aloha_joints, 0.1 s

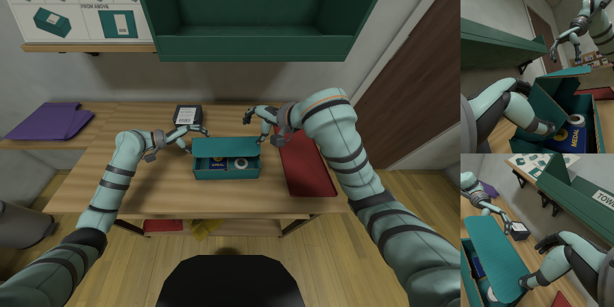R joints 50 31 -18 128 77 -110 72, 485 -64 998, 14 28 -95, 87 43 26, 59, tips 13 4 105, 18 75 105, 3 75 105. L joints 30 28 -5 99 113 -71 -4, 514 102 910, -5 -75 -65, -64 53 -56, 58, tips 13 -4 104, 18 -75 105, 3 -75 105. Torso joints 202. Base. Head 0 43. Camera 167 0 1314, 60 0 -80, 0 -100 0
[0.529, 0.495, -0.093, 1.731, 1.970, -1.240, -0.066, 0.72, 0.013, -0.004, 0.104, 0.018, -0.075, 0.105, 0.003, -0.075, 0.105, 0.880, 0.550, -0.320, 2.233, 1.349, -1.917, 1.256, 0.73, 0.013, 0.004, 0.105, 0.018, 0.075, 0.105, 0.003, 0.075, 0.105, 0.202, 0.000, 0.000, 0.000, 0.000, 0.747]

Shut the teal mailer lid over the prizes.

[0.529, 0.495, -0.094, 1.731, 1.970, -1.241, -0.065, 0.69, 0.012, -0.005, 0.105, 0.017, -0.071, 0.106, 0.003, -0.076, 0.105, 1.047, 0.557, -0.497, 2.243, 1.389, -2.198, 1.609, 0.73, 0.013, 0.004, 0.105, 0.018, 0.074, 0.105, 0.003, 0.074, 0.105, 0.201, 0.000, 0.000, 0.000, 0.000, 0.746]
